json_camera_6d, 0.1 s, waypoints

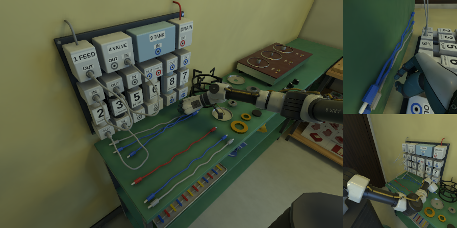R 50 -21 987, -51 6 86, -77 43 -48, 0, tips 11 35 122, 20 51 125, 6 44 66, -10 42 57, -22 41 51. Base. Camera 1481, 1 -74 -67
{"arm": {"position": [0.050, -0.021, 0.987], "rotation": [0.396, 0.903, 0.167, -0.766, 0.425, -0.482], "gripper": 0.000, "thumb": [0.011, 0.035, 0.122], "index": [0.020, 0.051, 0.125], "middle": [0.006, 0.044, 0.066], "ring": [-0.010, 0.042, 0.057], "little": [-0.022, 0.041, 0.051]}, "base": [0.000, 0.000, 0.000]}

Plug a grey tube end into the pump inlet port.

{"arm": {"position": [0.051, -0.019, 0.984], "rotation": [0.418, 0.906, 0.066, -0.803, 0.403, -0.439], "gripper": 0.010, "thumb": [0.013, 0.027, 0.123], "index": [0.018, 0.065, 0.126], "middle": [0.006, 0.043, 0.073], "ring": [-0.010, 0.041, 0.062], "little": [-0.021, 0.039, 0.056]}, "base": [0.000, 0.000, 0.000]}
